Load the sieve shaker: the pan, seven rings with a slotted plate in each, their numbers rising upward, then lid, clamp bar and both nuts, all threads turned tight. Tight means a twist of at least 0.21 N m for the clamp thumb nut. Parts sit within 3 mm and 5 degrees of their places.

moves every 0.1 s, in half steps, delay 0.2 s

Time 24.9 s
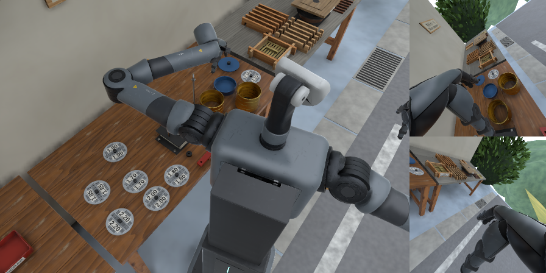C555 R683715418500600500541500591096t517487622i529606623m506607625r482607621e663693312 L522715504500600500459500409096t517513622i529394623m506393625r482393621e436675427

L498500500 B500500468
B500500475
L498500500 B500500482
R498498502 L496500500 B500500489
B501500496
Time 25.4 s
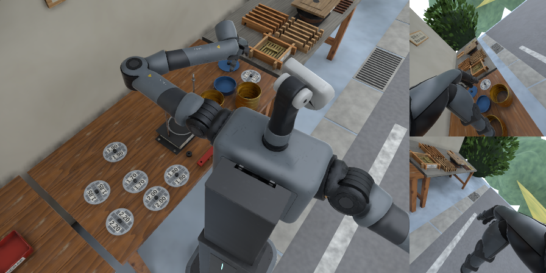C555 R690715399500600500552500585096t517487622i529606623m506607625r482607621e656693295 L541715506500600500447500415096t517513622i529394623m506393625r482393621e447675441

R500500502 B508500500
B520500501
B533500500
L508506510 B545500500
B554500500
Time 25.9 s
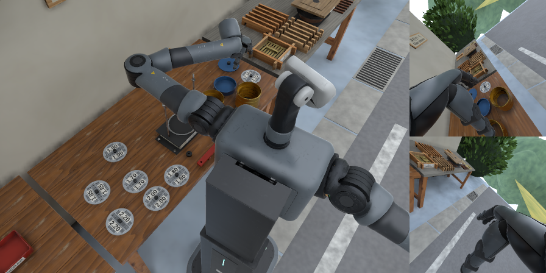C555 R692714400500600501554499584096t517487622i529606623m506607625r482607621e658693297 L544714508500600501446501416096t517513622i529394623m506393625r482393621e451675446

B559500500
B560500500
B557500500
B551500500
B542500500
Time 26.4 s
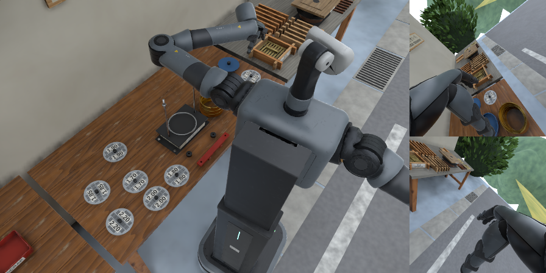C555 R710715429500600500554500584096t517487622i529606623m506607625r482607621e673693321 L563715537500600500446500416096t517513622i529394623m506393625r482393621e467675471

B529500500
B515500500
B504500502
R492494490 B499500508
B499500516
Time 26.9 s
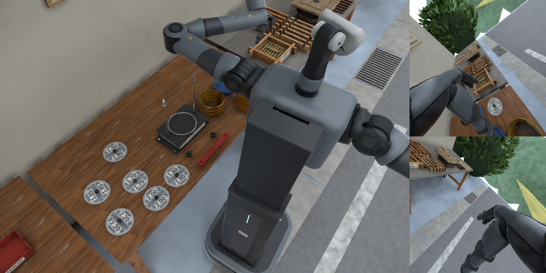C555 R720715443499600500554501584096t517487622i529606623m506607625r482607621e684693338 L572715552499600499446499416096t517513622i529394623m506393625r482393621e477675487

B500500525
R502502508 L500504506 B500500533
B500500541
B500500548
R496498498 B500500553
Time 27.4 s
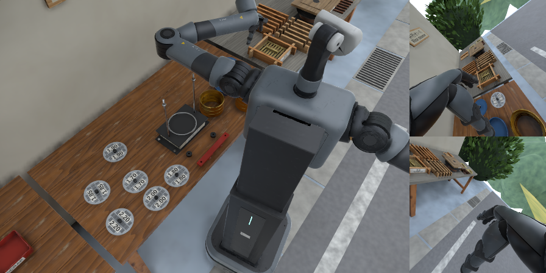C555 R715715455499600500546500589096t517487622i529606623m506607625r482607621e688693345 L558715550500600500454500411096t517513622i529394623m506393625r482393621e471675480

L498498498 B500500558
R500500502 B500500564
L500502502500498500500 B500500570
L498500500 B500500574
R498498500 B500500577
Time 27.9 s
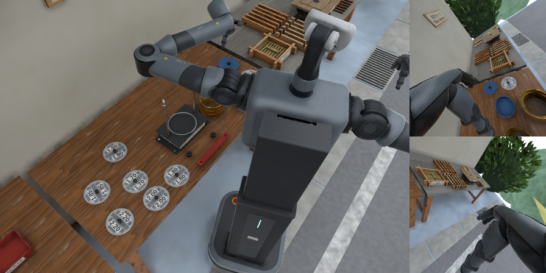C555 R698715485500600500526500597096t517487622i529606623m506607625r482607621e696693371 L525715543500600500474500403096t517513622i529394623m506393625r482393621e456675458

R498498500500498498500 B500500580
B500500582
R500500500500500500500 L500500500 B500500583
B500500583
B500500583
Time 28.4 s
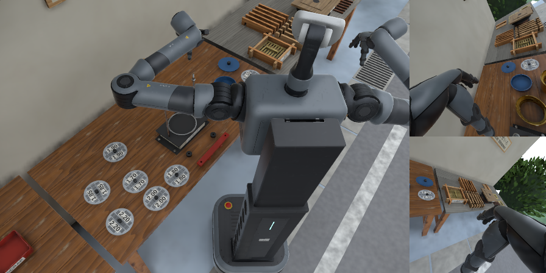C555 R666715518500600500495500600096t517487622i529606623m506607625r482607621e698692409 L483715523500600500505500400096t517513622i529394623m506393625r482393621e443675421

B500500582
B500500580
B500500577
B500500573
B500500568
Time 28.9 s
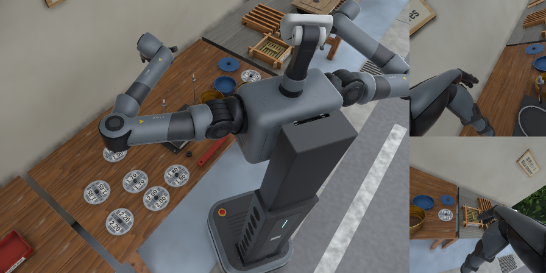C555 R624715542500600500465500594096t517487622i529606623m506607625r482607621e688692447 L449715490500600500535500406096t517513622i529394623m506393625r482393621e442675381

B500500563
R502500498 B500500557
B500500551
R502500500 B500500545
L502500502 B500500538
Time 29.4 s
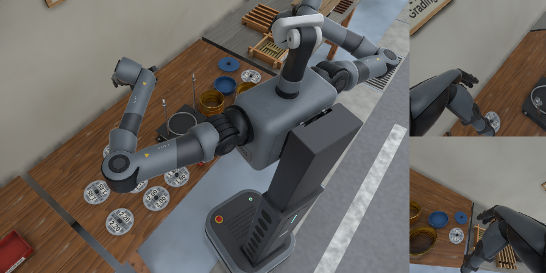C555 R588715550500600500444500583096t517487622i529606623m506607625r482607621e672692475 L430715458500600500556500417096t517513622i529394623m506393625r482393621e450675349

R502500500 B500500530
B500500522
R502500500 B500500514
R504500500 L502500502500502500500 B500500506
hold
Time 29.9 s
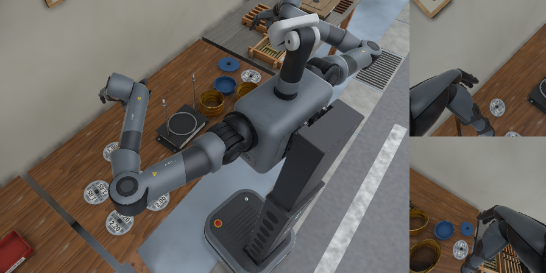C555 R569715551500600500434500575096t517487622i529606623m506607625r482607621e660693487 L424715440500600500566500425096t517513622i529394623m506393625r482393621e457675333

hold
hold
hold
hold
R500512500502494502500t500504501i500496501m500496500r500496500
R498526500504486504500t500509502i499491501m500490500r501490500
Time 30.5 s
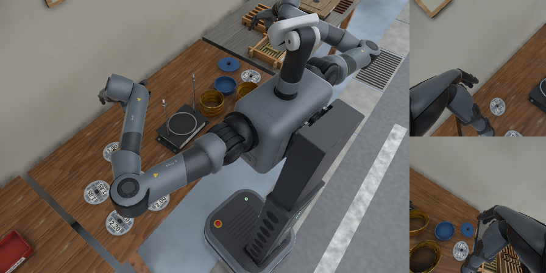C555 R569715551500600500434500575096t517487622i529606623m506607625r482607621e660693488 L424715440500600500566500425096t517513622i529394623m506393625r482393621e458675332

R498542500506478506500t500511501i499489501m500488500r501488500
R496552500508474508500t500512501i499487500m500488500r501488500
R496558498508470510500t500512500i499488500m500488500r501488500
R496560498506468510500t500512500i499488500m500488500r501488500
R496562500506468510500t500512500i499488500m500488500r501488500
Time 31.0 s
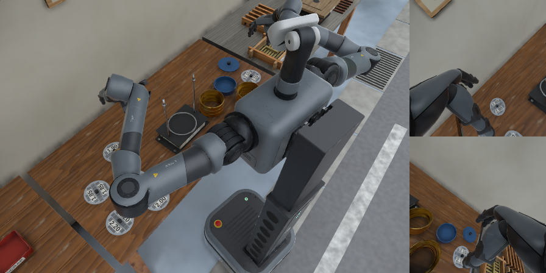C555 R568723551495600504423494564079t517499624i528594625m506595625r483595621e661699484 L424715440500600500566500425096t517513622i529394623m506393625r482393621e458675332

R496562500506468510500t500512500i499488500m500488500r501488500
R496562502506470512500t500511500i499488500m500488500r501488500
R496560502504470512500t500509500i499488500m500488500r501488500
R496560500504468512500t500509500i499493500m500488500r501489500
R496560500504468512500t500509500i499494500m500495500r500495500
